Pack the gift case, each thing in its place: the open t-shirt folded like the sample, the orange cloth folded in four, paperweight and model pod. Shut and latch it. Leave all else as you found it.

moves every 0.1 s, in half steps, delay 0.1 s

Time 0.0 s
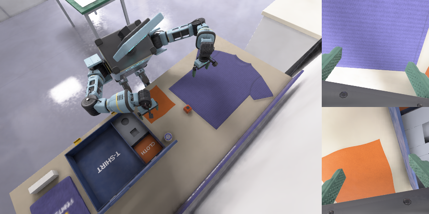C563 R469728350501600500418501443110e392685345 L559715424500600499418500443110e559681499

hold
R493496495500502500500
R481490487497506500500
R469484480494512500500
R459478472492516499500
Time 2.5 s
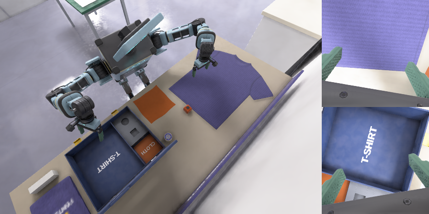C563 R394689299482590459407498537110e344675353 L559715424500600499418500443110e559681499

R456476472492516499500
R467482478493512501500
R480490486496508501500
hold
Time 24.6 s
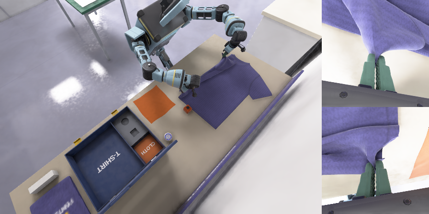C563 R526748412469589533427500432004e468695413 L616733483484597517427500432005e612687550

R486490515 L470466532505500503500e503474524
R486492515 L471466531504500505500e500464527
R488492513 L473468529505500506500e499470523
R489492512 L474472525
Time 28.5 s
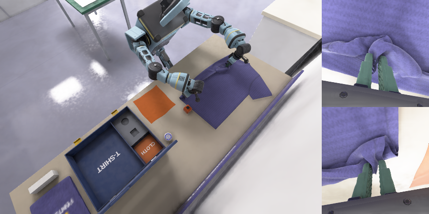C563 R533754404470590532427500432018e479700417 L629753469486598516427500432019e602698529

R506504492489500491500 L508504493488500489500
R509504492489500491504e485490495 L508502491488500489504
R511506488489500491500e489488496 L511504485488500489500
R512506484492500491504 L515504484488500489503
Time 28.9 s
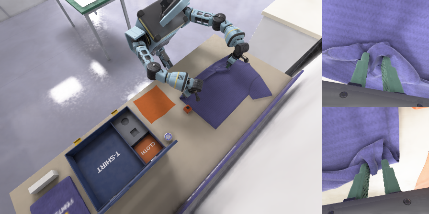C563 R535755402476594525427500432022e476698416 L631754467493599508427500432023e605697534

R515504481492500491500 L520504480488500489500
R520504480489500491504 L521504476487500488505
R523504477489500491500 L524504473487500488500
R523500475491500492505 L526502472488500489504
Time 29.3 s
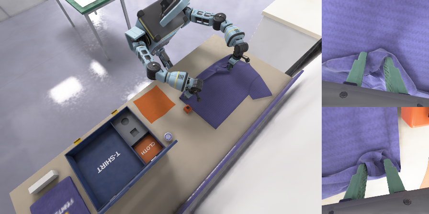C563 R539756398483597519427500432030e477698417 L635754462502600498427500432031e606697535

R523496475491500492500 L526498469488500489500
R523490475489500491505 L526492469488500489506e489492488
R523480475491500489500 L527482471488500489500
R523468475492500491506 L527472471487500488505
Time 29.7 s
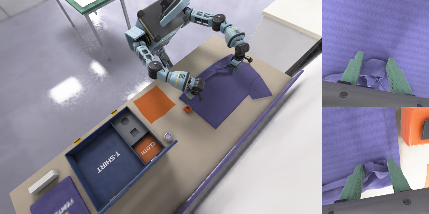C563 R544754392489599512427500432040e480697418 L641752456510599489427500432041e603696532

R521458476491500492500 L524464473487500488500
R520446480489500491500 L523454475488500489500
R515442484489500491500 L520452480488500489500
R512448487491500492500 L514456485489500488500
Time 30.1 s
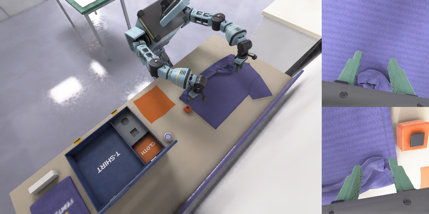C563 R548742387496600504427500432046e482692419 L647742450519596479427500431046e602693531

R508470493e500478503 L508474493493500492500e506490510
R502490499499500498500 Le503494503
hold
hold
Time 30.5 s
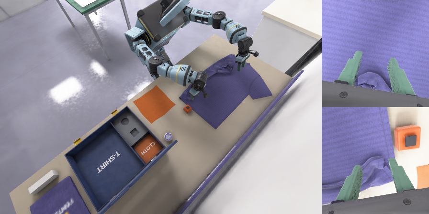C563 R549739387498600502427500432046e481690420 L647740450521595478427500432046e603692532

hold
R501500502
L494496508503500503500
L482486519509500508500
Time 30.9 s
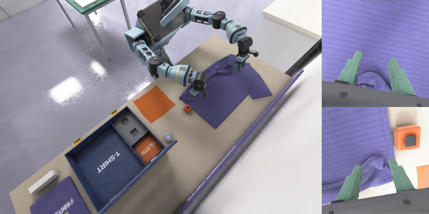C563 R549739387498600502427500432046e482690420 L646740450520595478427500432046e603691532

L470476532516500515500
L459470544520500520500
L454464551524500521500
L453464549524500521500
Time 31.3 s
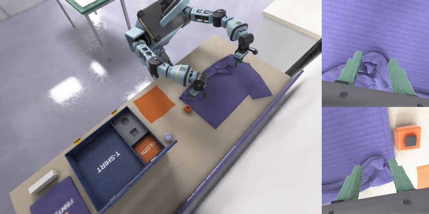C563 R549739387498600502427500432046e482690420 L638733459508599492427500432046e603687534

L452464548524500521500e494476500
L451462551525500523500
L456464547524500521500
L462470539519500518500
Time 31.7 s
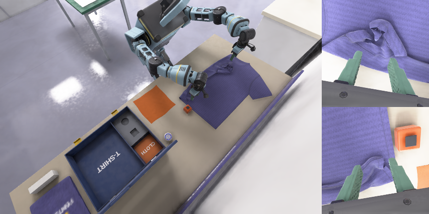C563 R549739387498600503427500432046e482690420 L628725469492599509427500432046e602683534

L474480525513500512500
L488492513
L497498503
L500500500
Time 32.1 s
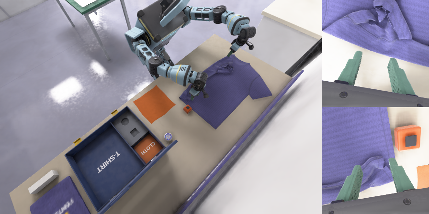C563 R549739387498600502427500432046e482690420 L625723473486598515427500432046e603682535

hold
B504500500
B514499500
B529499500
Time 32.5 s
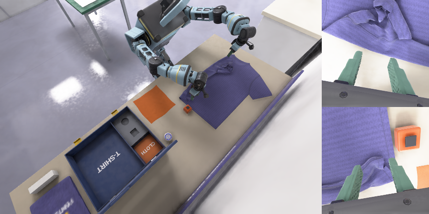C563 R551738385498600502427500432046e483690418 L627722471487598515427500432046e604682533

L505504493501500502500 B543498499
B552498499
B557498499
B557498499
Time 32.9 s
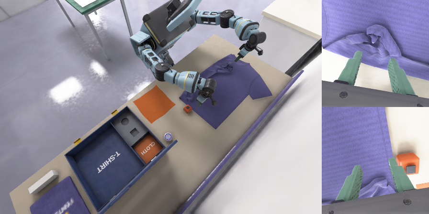C563 R566739366498600502427500432046e497690402 L642723452486598515427500432046e618683516

B552498500
B542498500
B530499500
B515500499
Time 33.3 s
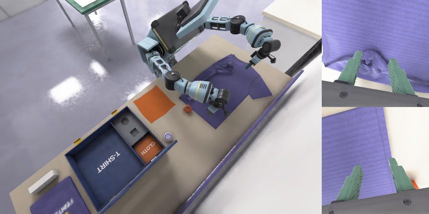C563 R578739353497600503427500432046e509690387 L654723438486598516427500432046e630683501

L497496505
hold
hold
hold
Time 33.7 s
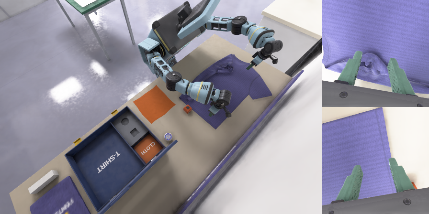C563 R577739354498600502427500432046e510690387 L653723439486598515427500432046e631682501

hold
hold
hold
R502502499499500498500 L495504504499494498500
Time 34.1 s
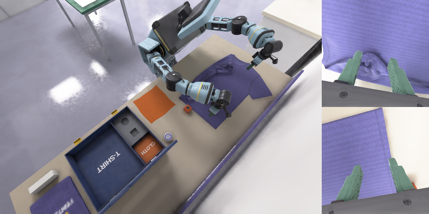C563 R577739354498600502427500432046e510690387 L653723439486598515427500432046e631682501

R505506493497500497500 L494512508500486497500
R508508491496500495500 L489516515499478496500
R509508489493500495500 L485520519499472496500
R509510489492500494500 L484524522498468494500
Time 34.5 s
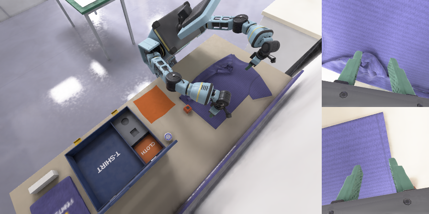C563 R579741352501600498426500432046e509691386 L650727442487598512440502420046e636683508

R509512486493500492497 L482526521498466494500
R510512484493500492500 L480526523498464494500
R511510485492498494500 L480526523498464494500e519502542
R511512488492498494500 L483526523498466494500e515498538
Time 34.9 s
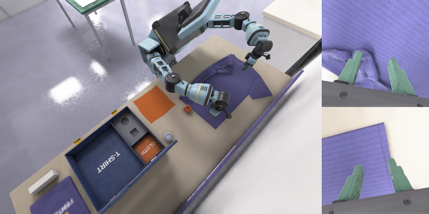C563 R581743349506600494427500432043e508692386 L647732446489599508461503408046e641684518

R511512488492500494500 L483526523499466496500e512498538
R511512485493500492500 L483526523499464496500e512504538
R511512485493500492500 L483526523498464494500e510502536
R509512486492500494500 L483526523499466493500e509504535
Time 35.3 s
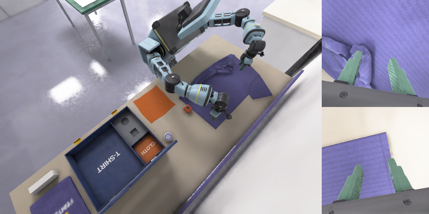C563 R584746345511599488427500432043e508693385 L643739452493600503490503401046e643684527

R509510486491500492497 L483524523499466493500e508504533
R509510486492500491500 L481526524498464494500e507502529
R509512486493500492500 L483526523498464494500
R511510488493500492500 L484524522499468496500
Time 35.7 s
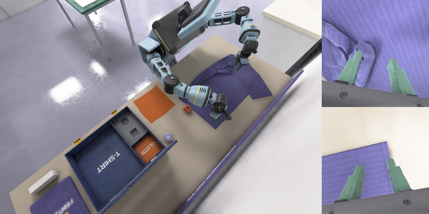C563 R585748343516597483427500432040e506694384 L639744456497600501514501401046e644685533

R509510489493500495500 L486522520499472496500
R508506491495500497500 L488518516499476496500
R506506495496500495500 L492512512499482496500
R505504496
